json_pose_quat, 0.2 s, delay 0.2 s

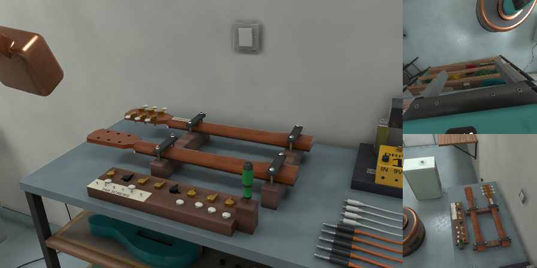R 273 -469 356, 0 0 -100, 0 100 0, 110. Base. Camera 119 -797 555, 83 37 -42, 39 -92 -4
{"arm": {"position": [0.273, -0.469, 0.356], "rotation": [0.000, 0.000, 1.000, 0.001], "gripper": 0.110}, "base": [0.000, 0.000, 0.000]}

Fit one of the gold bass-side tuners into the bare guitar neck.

{"arm": {"position": [0.276, -0.468, 0.356], "rotation": [-0.001, 0.000, 1.000, 0.001]}, "base": [0.082, 0.021, 0.000]}
